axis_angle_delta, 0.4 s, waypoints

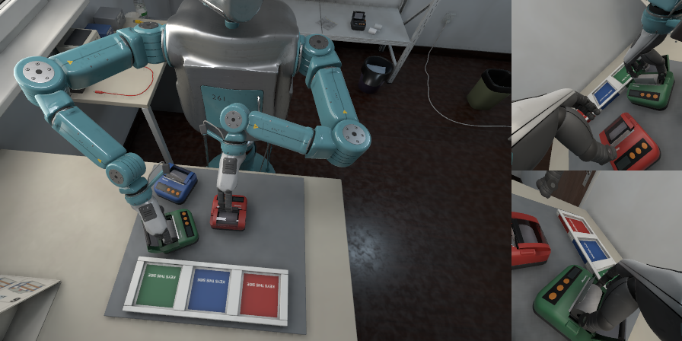R 547 -150 67, -4 4 -100, 89 46 -1, 36, tips 15 12 124, 15 81 126, 6 45 63. L 457 21 152, 4 0 -100, -100 0 -4, 64, tips 15 -7 124, 22 -86 125, 4 -86 125. Base. Camera 789 96 830, -52 0 -85, -7 100 4

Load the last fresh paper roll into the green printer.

right position: 0.0 -0.2 2.4; rotation: -0.74 -0.65 -0.15 3.2; gripper: 4.1; thumb: 0.0 -0.4 0.0; index: 0.0 0.4 0.0; middle: 0.0 0.0 0.2
left position: 0.0 0.0 0.0; gripper: 6.5; thumb: 0.0 0.0 0.0; index: 0.0 0.0 0.0
base: 0.0 0.0 0.0
